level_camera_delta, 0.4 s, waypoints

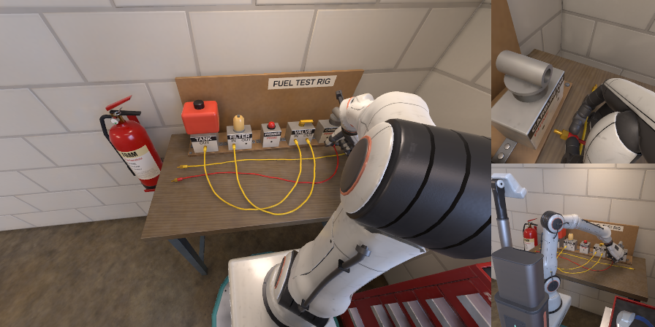R 392 505 578, -24 90 37, 97 21 13, 0, tips 24 53 154, 28 79 157, 9 65 87, -14 62 78, -32 60 71. Base. Camera 1408, 0 73 68, 100 0 0

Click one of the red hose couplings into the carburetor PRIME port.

R495500516483499498500t504523488i503478486m500499502r500500501l501499501 B500500500
